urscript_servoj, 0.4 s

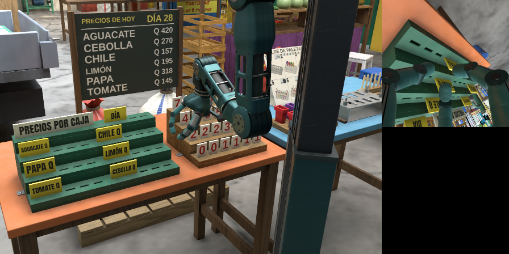R joints 51 -14 132 -5 -105 -103, 284 -133 168, 47 32 -82, 44 72 53, 27, tips 0 -25 152, 17 10 151, -17 10 151. Torso joints 808. Base. Camera 60 1063 709, 14 -91 -39, -99 -16 2
servoj([0.8873, -0.2389, 2.3000, -0.0832, -1.8413, -1.7970])
rq_move(208)
set_thumb([0.000, -0.025, 0.152])
set_index([0.017, 0.010, 0.151])
set_middle([-0.017, 0.010, 0.151])
set_torso([0.808])
set_base([0.000, 0.000, 0.0000])

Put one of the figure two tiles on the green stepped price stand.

servoj([1.1327, -0.0741, 2.1318, -0.1212, -1.7462, -2.1645])
set_thumb([0.000, -0.024, 0.153])
set_index([0.019, 0.011, 0.152])
set_middle([-0.019, 0.012, 0.152])
set_base([0.000, 0.000, -0.0006])
